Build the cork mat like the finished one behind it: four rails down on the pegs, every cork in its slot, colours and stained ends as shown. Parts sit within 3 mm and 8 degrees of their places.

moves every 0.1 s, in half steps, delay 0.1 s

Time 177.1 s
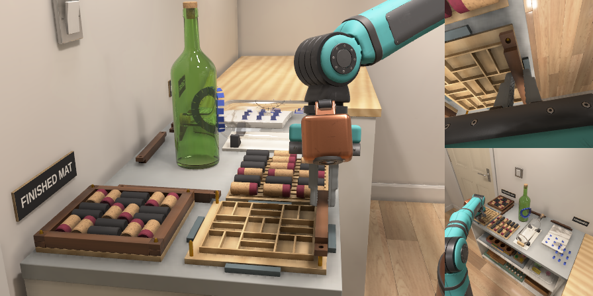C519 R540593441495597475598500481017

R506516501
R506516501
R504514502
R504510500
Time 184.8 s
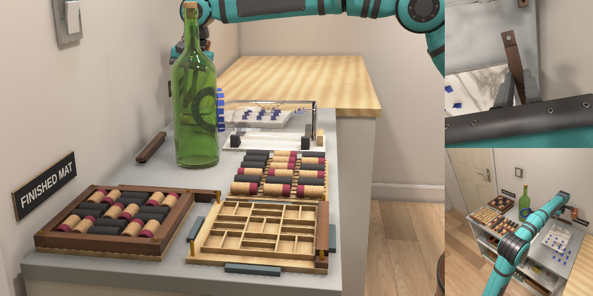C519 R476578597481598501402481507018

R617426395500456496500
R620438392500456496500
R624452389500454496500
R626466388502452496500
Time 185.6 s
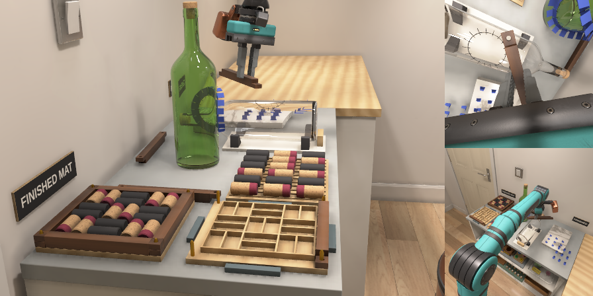C519 R514561561486599494410484458018

R619520376503442499500
R610526372503436499500
R596532364503430499500
R577536357505422498500
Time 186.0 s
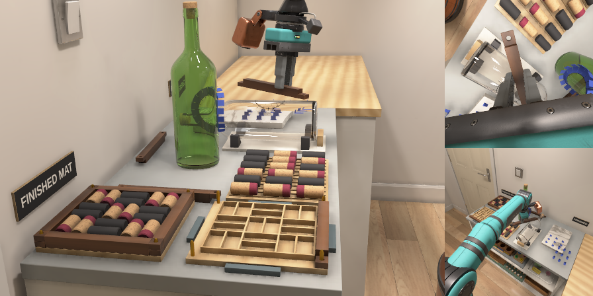C519 R537565538489599492432487428018

R545540350505414498500
R514542346504406497500
R475542347504402497500
R446542351504400497500
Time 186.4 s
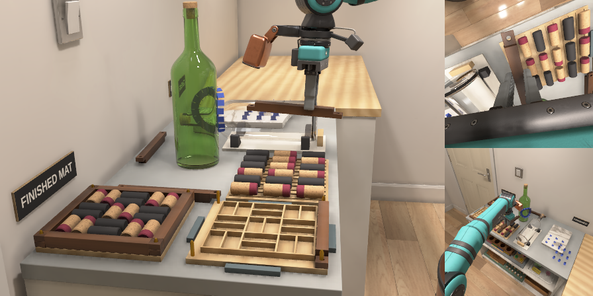C519 R546571513494600492475491404018

R416538358505400498500
R399536365504402500500
R386532370504404500500
R381530375504406502500
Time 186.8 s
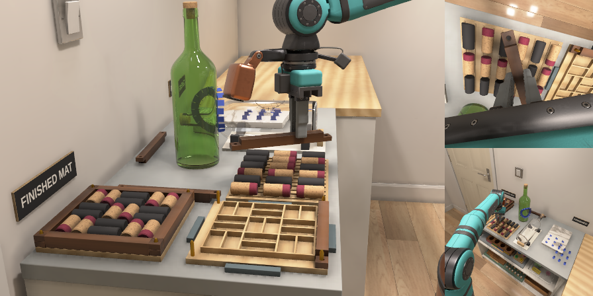C519 R535578488500600494533494406018

R377528379504406502500
R375528383503408504500
R378528386503412504500
R385526394502418505500
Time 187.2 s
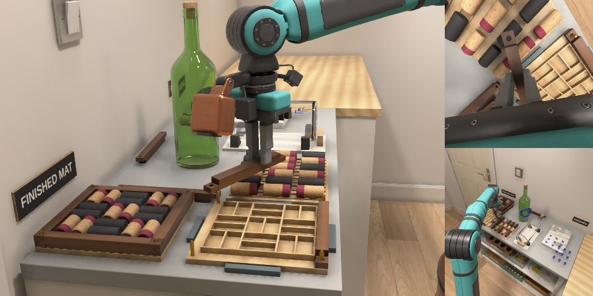C519 R514584467502600498578497438018

R408520415502434505500
R435512441500452504500
R467504468
R488498488499490502500
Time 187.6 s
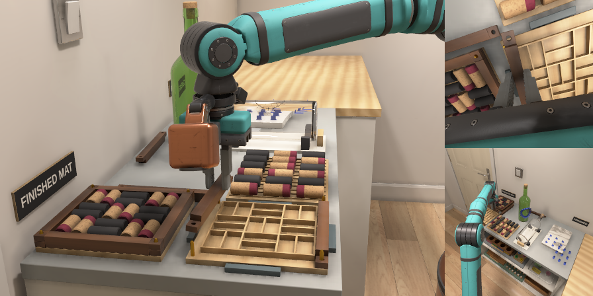C519 R497588452501600500597499476018

hold
R502496501
R502496501500500500500
R502498501
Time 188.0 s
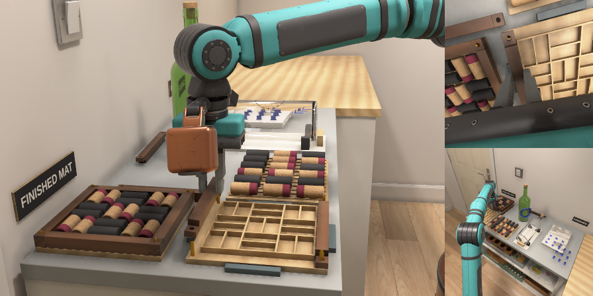C519 R495588450500600500598500480018

R499504502
R499512502
R499518502
R502518501
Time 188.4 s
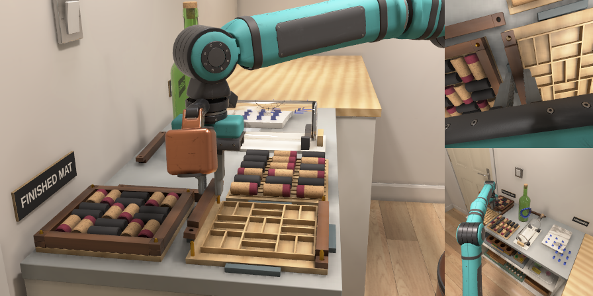C519 R495589450500600500598500480018

R502516501
R499518502
R497522501
R497522501
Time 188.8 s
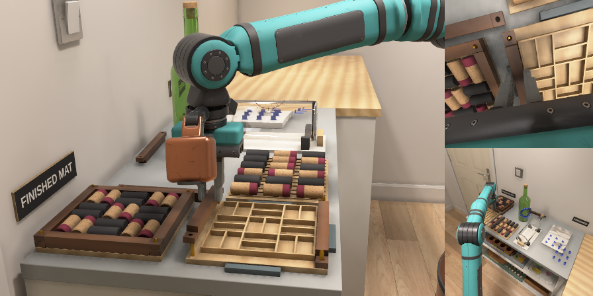C519 R494593450500600499598500480018

R497520501
R500522500
R500526500
R500528500
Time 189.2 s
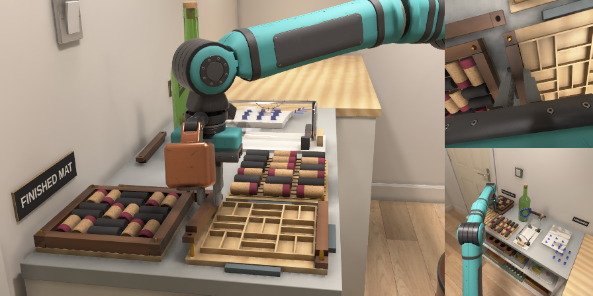C519 R494594450500600499598500480017

R503524499
R503516499
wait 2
R502504501
R499498502
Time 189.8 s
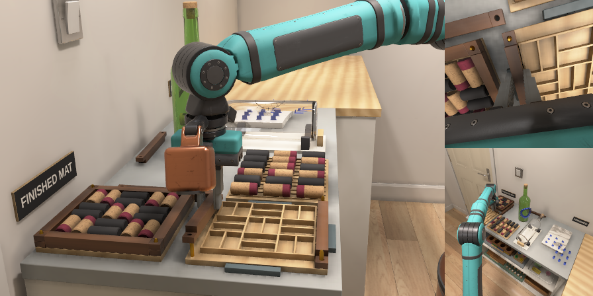C519 R494596450500600500598500480017

R498498504
R499498506
hold
R502500505
